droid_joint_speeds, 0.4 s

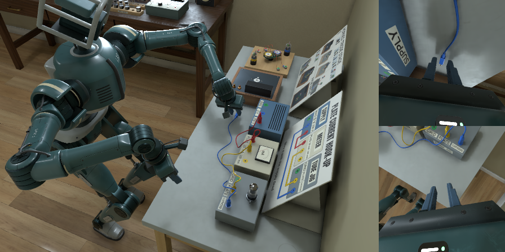R joints 111 62 -99 101 -77 74 -4, 510 -265 172, 29 27 -92, 68 -73 0, 26. L joints 97 32 -109 86 -107 88 -36, 558 244 32, 20 40 -89, -98 6 -19, 25. Torso joints 291. Base. Camera 797 -803 964, -29 66 -69, 92 39 -2

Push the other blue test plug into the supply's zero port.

[0.00, 0.00, 0.00, 0.00, 0.00, 0.00, 0.00, 0.77, 0.00, 0.00, -0.05, -0.02, 0.01, -0.05, 0.02, 0.79, 0.001, 0.000, 0.000, 0.000]
